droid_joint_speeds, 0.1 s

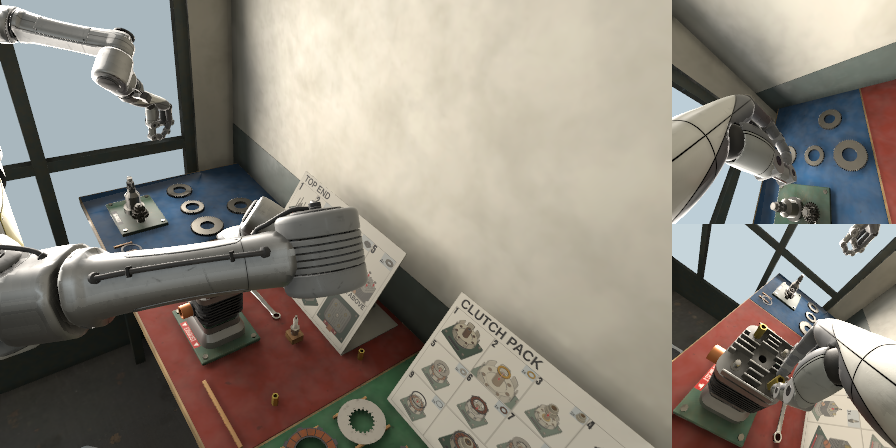R joints 96 52 -113 108 -49 23 129, 492 -24 1046, -1 0 -100, -1 100 0, 1, tips 17 39 134, 18 62 135, 7 48 67, -11 47 60. L joints 88 105 -85 122 -110 69 -107, 504 439 1169, 0 0 -100, -87 -50 0, 0, tips 19 -45 122, 20 -57 124, 7 -47 74, -11 -45 65. Torso joints 821. Base. Camera 155 -748 1757, 53 62 -58, 80 -59 11

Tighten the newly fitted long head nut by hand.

[-0.04, -0.01, 0.06, -0.04, 0.01, 0.09, -0.13, 1.00, -0.005, -0.060, 0.015, -0.006, 0.061, 0.020, 0.000, 0.000, 0.000, 0.000, 0.000, 0.000, 0.00, 0.00, 0.00, 0.00, 0.00, 0.00, 0.00, 1.00, 0.000, 0.000, 0.000, 0.000, 0.000, 0.000, 0.000, 0.000, 0.000, 0.000, 0.000, 0.000, 0.000, 0.000, 0.000, 0.00]
